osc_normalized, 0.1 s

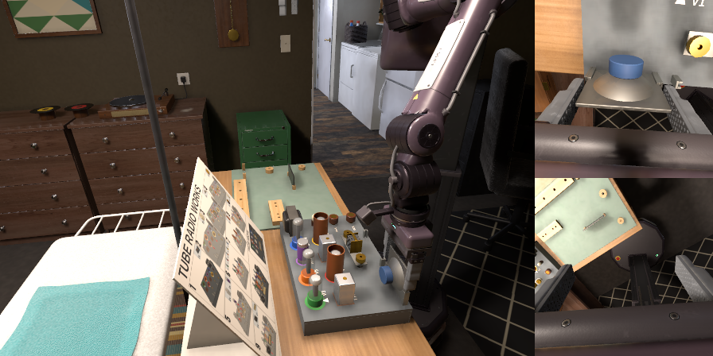R 436 87 574, 0 0 -100, 0 -100 0, 110. L 6 675 105, 0 0 -100, 47 -88 0, 84. Base. Camera 41 1250 595, 35 -81 -46, -93 -37 -5

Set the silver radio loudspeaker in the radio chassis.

[0.000, 0.002, 0.000, 0.000, 0.000, 0.000, -1.00, 0.000, 0.000, 0.000, -0.007, 0.003, -0.002, -0.74, 0.000, 0.000, 0.000]
